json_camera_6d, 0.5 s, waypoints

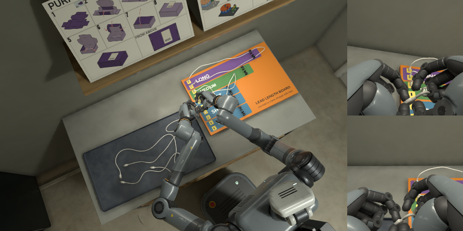R 127 -53 1424, -47 48 74, -15 -87 47, 9, tips 17 28 108, 25 64 109, 6 44 74, -13 40 67. L 118 -42 1436, 67 -16 72, 60 68 -41, 0, tips 17 -36 107, 24 -52 109, 6 -45 63, -14 -43 56. Base. Camera 1508, -5 -29 -96
{"right": {"position": [0.127, -0.053, 1.424], "rotation": [-0.867, -0.110, -0.486, -0.153, -0.870, 0.468], "gripper": 0.009, "thumb": [0.017, 0.028, 0.108], "index": [0.025, 0.064, 0.109], "middle": [0.006, 0.044, 0.074], "ring": [-0.013, 0.040, 0.067]}, "left": {"position": [0.118, -0.042, 1.436], "rotation": [0.428, -0.710, -0.559, 0.604, 0.685, -0.408], "gripper": 0.000, "thumb": [0.017, -0.036, 0.107], "index": [0.024, -0.052, 0.109], "middle": [0.006, -0.045, 0.063], "ring": [-0.014, -0.043, 0.056]}, "base": [0.000, 0.000, 0.000]}

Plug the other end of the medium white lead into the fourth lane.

{"right": {"position": [0.122, -0.050, 1.427], "rotation": [-0.894, -0.075, -0.441, -0.157, -0.871, 0.466], "gripper": 0.003, "thumb": [0.018, 0.031, 0.107], "index": [0.025, 0.060, 0.108], "middle": [0.006, 0.044, 0.074], "ring": [-0.013, 0.040, 0.066]}, "left": {"position": [0.118, -0.042, 1.436], "rotation": [0.427, -0.710, -0.559, 0.603, 0.685, -0.409], "gripper": 0.000, "thumb": [0.020, -0.047, 0.102], "index": [0.023, -0.040, 0.101], "middle": [0.006, -0.045, 0.063], "ring": [-0.013, -0.043, 0.056]}, "base": [0.000, 0.000, 0.000]}
